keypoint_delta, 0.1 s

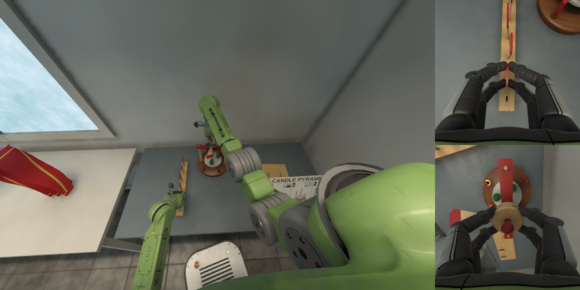R -29 631 537, 2 100 1, 14 -1 99, 34, tips 18 -26 145, 18 25 145, -18 25 146, -18 -24 145. L -210 779 282, -3 82 57, 100 -1 6, 0, tips 18 7 146, 18 -7 146, -18 -7 146, -18 6 146. Base. Camera 862, 0 78 63, 100 0 0

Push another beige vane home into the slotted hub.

R500500500502500515498500485t500524491i503466483m503465485r503535482 L500496500t500487493i500520489m500520489r500480489 B500500500
